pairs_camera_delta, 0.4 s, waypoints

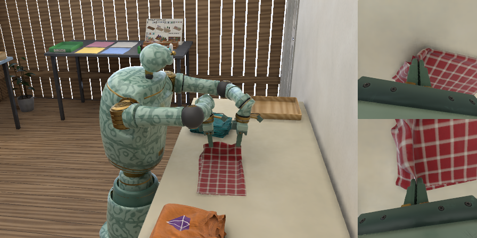R 155 123 1825, 16 92 34, -6 36 -93, 2. L 286 118 1812, -8 91 40, -6 40 -92, 2. Base. Camera 919, -3 -92 -40

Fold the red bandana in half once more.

R: position x=+0 y=+0 z=+0 rotation rx=-0.4 ry=+0.4 rz=-0.8 grip=-2 | L: position x=+0 y=-2 z=-2 rotation rx=-0.4 ry=+0.4 rz=-0.8 grip=-2 | base forward=+0 left=+0 turn_left=+0.0
